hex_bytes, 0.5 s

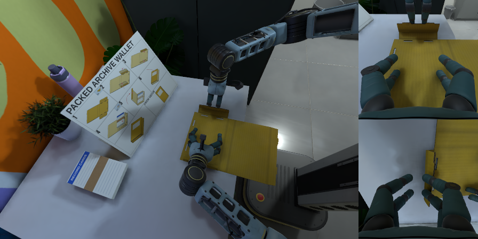R 80 597 406, -4 99 -11, -30 -11 -95, 17, tips 18 -18 131, 19 15 130, -19 15 130, -19 -18 131. L 32 615 254, 26 52 81, 95 0 -31, 79, tips 18 48 131, 19 -48 131, -19 -48 131, -19 48 131. Base. Camera 644, -11 87 48, 99 13 0

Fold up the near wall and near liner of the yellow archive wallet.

8068CD8E67C97F2803CC480080080080082981980082C80A8008008008008008008008008004AB800800800800800800800800800800800800800800800
